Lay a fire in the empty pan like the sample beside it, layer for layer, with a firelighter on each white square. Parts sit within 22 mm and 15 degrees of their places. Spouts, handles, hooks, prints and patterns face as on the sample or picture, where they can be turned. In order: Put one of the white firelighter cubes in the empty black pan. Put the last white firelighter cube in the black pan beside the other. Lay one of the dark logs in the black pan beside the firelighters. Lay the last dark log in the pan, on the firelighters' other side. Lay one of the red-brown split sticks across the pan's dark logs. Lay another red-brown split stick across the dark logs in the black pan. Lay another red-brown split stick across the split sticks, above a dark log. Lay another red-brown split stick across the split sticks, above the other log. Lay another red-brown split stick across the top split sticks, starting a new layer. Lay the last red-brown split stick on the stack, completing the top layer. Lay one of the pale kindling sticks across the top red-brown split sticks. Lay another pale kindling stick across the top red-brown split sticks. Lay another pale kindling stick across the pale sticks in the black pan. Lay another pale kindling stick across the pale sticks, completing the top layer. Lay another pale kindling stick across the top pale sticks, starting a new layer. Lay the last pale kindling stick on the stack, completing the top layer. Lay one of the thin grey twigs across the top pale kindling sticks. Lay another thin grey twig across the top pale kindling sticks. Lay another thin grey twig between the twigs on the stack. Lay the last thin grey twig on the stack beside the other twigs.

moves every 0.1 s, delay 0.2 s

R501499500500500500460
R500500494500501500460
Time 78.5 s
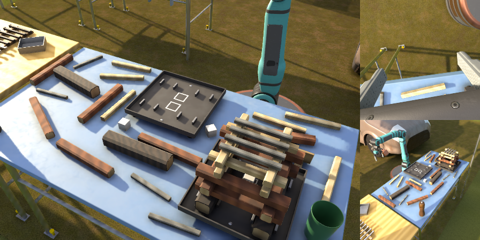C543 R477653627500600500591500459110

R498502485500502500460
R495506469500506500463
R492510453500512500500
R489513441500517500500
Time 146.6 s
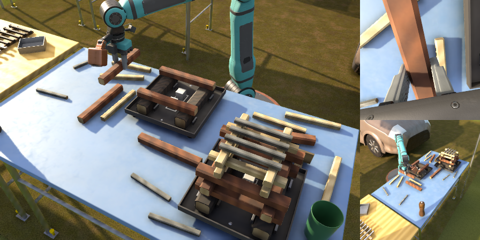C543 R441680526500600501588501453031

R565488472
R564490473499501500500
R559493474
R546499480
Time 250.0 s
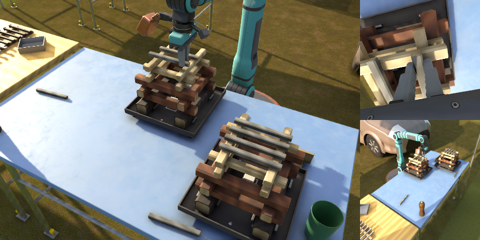C543 R504648480501600501453501412014

R501504501499500501515
R501502501
hold
R501499501500500500500
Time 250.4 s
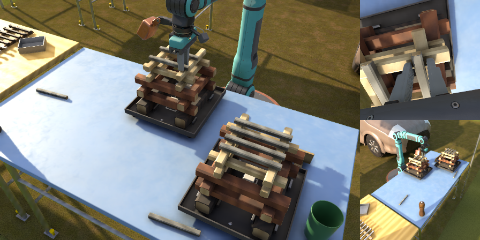C543 R504651480500600500453500412029

hold
hold
R500489499
R500478496
R499470483
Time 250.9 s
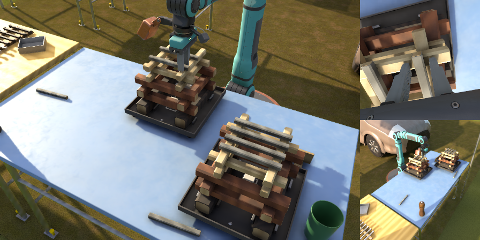C543 R504651480500600500453500412029

R497470468499499501500
R495480450498499501500
R494492438497498501500
R494503431497498501500
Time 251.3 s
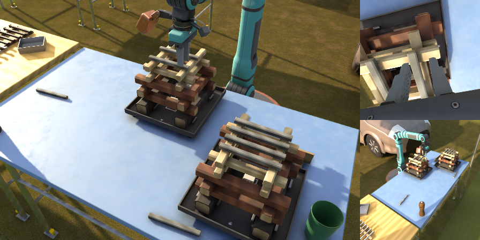C543 R503643476500600500453500412029

R494509429497498501500
R494513429497498501500
R494516430496499502500
R493518430496499502500
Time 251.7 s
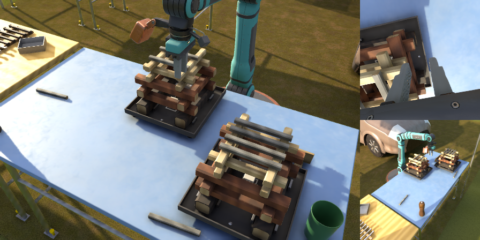C543 R501642454498600497455497411029

R494519431496498501500
R493520431497498501500
R494522432497498501500
R494523432497499502500
